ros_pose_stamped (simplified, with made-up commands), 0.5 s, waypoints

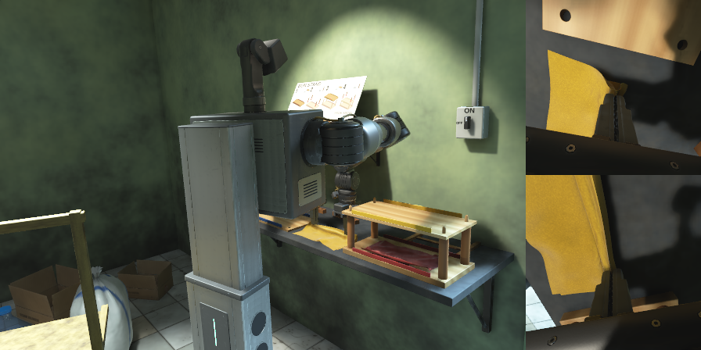R 516 -56 841, 0 0 -100, 96 -27 0, 2. L 566 126 841, 0 0 -100, 96 -27 0, 2. Base. Camera -794 -692 1368, 77 61 -19, 61 -79 -6
right_pose: {position: {x: 0.5162, y: -0.0556, z: 0.8407}, orientation: {x: -0.795, y: -0.606, z: 0.002, w: 0.001}}
right_gripper: {position: 0.0019}
left_pose: {position: {x: 0.5655, y: 0.1259, z: 0.8407}, orientation: {x: 0.796, y: 0.605, z: -0.002, w: 0.000}}
left_gripper: {position: 0.0018}
base: {forward: 0.0000, left: 0.0000, turn_left: 0.000}

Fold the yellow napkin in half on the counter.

right_pose: {position: {x: 0.5297, y: -0.0601, z: 0.8233}, orientation: {x: -0.795, y: -0.606, z: 0.002, w: 0.000}}
right_gripper: {position: 0.0010}
left_pose: {position: {x: 0.5787, y: 0.1230, z: 0.8245}, orientation: {x: 0.796, y: 0.605, z: 0.001, w: -0.001}}
left_gripper: {position: 0.0040}
